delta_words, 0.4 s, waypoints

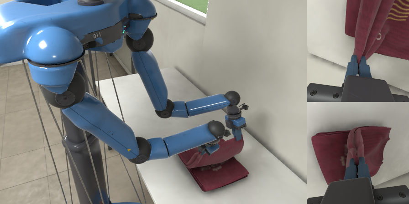R 247 844 828, -5 92 39, -55 -35 76, 7. L 442 844 928, 28 95 -15, -41 26 87, 7. Base. Camera 1050, 1 56 83, 100 -2 0

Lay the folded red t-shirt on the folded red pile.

R right 28 down 74 near 51 tipnear 5 cw 5 tipright 1 close 1 L right 30 down 74 near 54 tipaway 7 cw 1 tipleft 7 close 1 B500500500
